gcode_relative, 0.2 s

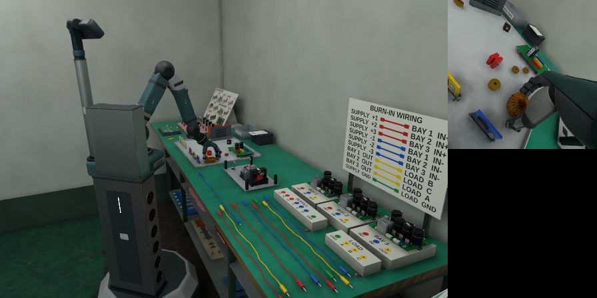R 399 -259 822, 0 0 -100, 77 -63 0, 65, tips 15 7 125, 21 87 125, 4 87 125. Base. Camera -1328 -917 1527, 90 30 -33, 31 -95 -3

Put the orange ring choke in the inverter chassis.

G91 G1 X0.0 Y0.0 Z0.0 A0.0 B0.0 C0.0 S58.2
M100 (thumb) -0.1 3.3 -1.0
M100 (index) 0.0 -5.2 0.0
M100 (middle) 0.0 -5.8 -0.4
